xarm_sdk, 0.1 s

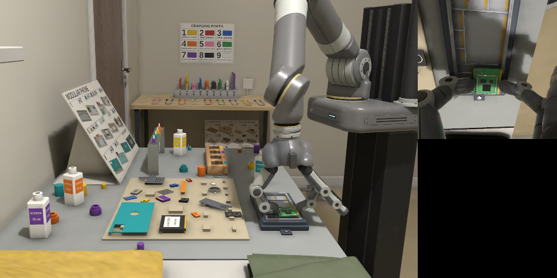R 472 403 32, -7 2 -100, -96 26 7, 37, tips 0 -32 158, 30 114 166, 0 28 161, -30 118 163. Camera 914 1213 407, -29 -93 -23, -96 29 2
arm.set_servo_cartesian([471.8, 403.2, 32.0, 176.0, 0.0, -105.2])
arm.set_gripper_position(209)
arm.move_thumb(0.0, -32.3, 158.4)
arm.move_index(30.3, 114.4, 165.6)
arm.move_middle(0.0, 28.4, 160.5)
arm.move_ring(-30.3, 118.1, 162.9)

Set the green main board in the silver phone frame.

arm.set_servo_cartesian([471.9, 403.3, 28.9, 176.0, 0.0, -105.2])
arm.set_gripper_position(125)
arm.move_thumb(0.0, -31.7, 157.6)
arm.move_index(30.3, 119.7, 160.6)
arm.move_middle(0.0, 25.8, 160.0)
arm.move_ring(-30.3, 119.8, 161.7)
